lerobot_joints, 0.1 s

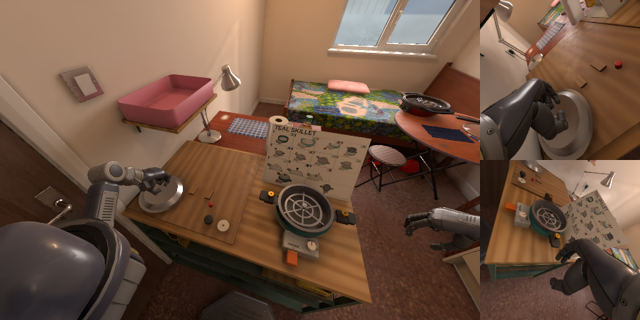R joints 80 64 -60 78 92 -96 -65, 433 -426 192, 0 0 -100, 53 85 1, 39, tips 15 20 124, 24 74 126, 6 74 125, -10 40 66, -21 38 60. L joints 96 38 -61 96 56 -81 -32, 405 461 108, 0 0 -100, -99 16 0, 7, tips 17 -32 106, 18 -63 108, 6 -44 74, -10 -40 66, -21 -39 60. Torso joints 608. Base. Camera 111 24 673, 69 21 -69, 30 -96 0
{"right_j1.pos": 79.9, "right_j2.pos": 63.7, "right_j3.pos": -60.3, "right_j4.pos": 78.0, "right_j5.pos": 91.6, "right_j6.pos": -96.0, "right_j7.pos": -64.6, "right_grip.pos": 41, "right_thumb_x.pos": 14.7, "right_thumb_y.pos": 19.7, "right_thumb_z.pos": 124.1, "right_index_x.pos": 23.6, "right_index_y.pos": 73.9, "right_index_z.pos": 125.8, "right_middle_x.pos": 5.9, "right_middle_y.pos": 73.9, "right_middle_z.pos": 125.3, "right_ring_x.pos": -9.9, "right_ring_y.pos": 40.1, "right_ring_z.pos": 65.8, "right_little_x.pos": -21.3, "right_little_y.pos": 38.5, "right_little_z.pos": 59.5, "left_j1.pos": 95.7, "left_j2.pos": 38.3, "left_j3.pos": -60.6, "left_j4.pos": 95.7, "left_j5.pos": 56.3, "left_j6.pos": -81.3, "left_j7.pos": -32.4, "left_grip.pos": 7, "left_thumb_x.pos": 17.3, "left_thumb_y.pos": -31.6, "left_thumb_z.pos": 106.0, "left_index_x.pos": 17.8, "left_index_y.pos": -62.6, "left_index_z.pos": 108.0, "left_middle_x.pos": 5.9, "left_middle_y.pos": -43.7, "left_middle_z.pos": 74.4, "left_ring_x.pos": -9.7, "left_ring_y.pos": -40.1, "left_ring_z.pos": 66.0, "left_little_x.pos": -21.2, "left_little_y.pos": -39.1, "left_little_z.pos": 59.6, "t1.pos": 607.5, "forward.pos": 0.0, "left.pos": 0.0, "turn_left.pos": 0.0}

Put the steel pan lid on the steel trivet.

{"right_j1.pos": 79.9, "right_j2.pos": 63.6, "right_j3.pos": -60.3, "right_j4.pos": 78.1, "right_j5.pos": 91.6, "right_j6.pos": -96.0, "right_j7.pos": -64.7, "right_grip.pos": 41, "right_thumb_x.pos": 14.8, "right_thumb_y.pos": 19.5, "right_thumb_z.pos": 124.2, "right_index_x.pos": 23.5, "right_index_y.pos": 74.0, "right_index_z.pos": 125.8, "right_middle_x.pos": 5.9, "right_middle_y.pos": 74.0, "right_middle_z.pos": 125.2, "right_ring_x.pos": -10.0, "right_ring_y.pos": 40.0, "right_ring_z.pos": 65.8, "right_little_x.pos": -21.3, "right_little_y.pos": 38.9, "right_little_z.pos": 58.9, "left_j1.pos": 92.4, "left_j2.pos": 38.0, "left_j3.pos": -57.8, "left_j4.pos": 90.5, "left_j5.pos": 48.8, "left_j6.pos": -75.5, "left_j7.pos": -24.0, "left_grip.pos": 7, "left_thumb_x.pos": 17.3, "left_thumb_y.pos": -31.6, "left_thumb_z.pos": 106.0, "left_index_x.pos": 17.6, "left_index_y.pos": -62.7, "left_index_z.pos": 108.0, "left_middle_x.pos": 5.9, "left_middle_y.pos": -43.7, "left_middle_z.pos": 74.5, "left_ring_x.pos": -9.8, "left_ring_y.pos": -40.1, "left_ring_z.pos": 66.1, "left_little_x.pos": -20.5, "left_little_y.pos": -39.1, "left_little_z.pos": 59.2, "t1.pos": 608.2, "forward.pos": 0.0, "left.pos": 0.0, "turn_left.pos": 0.0}
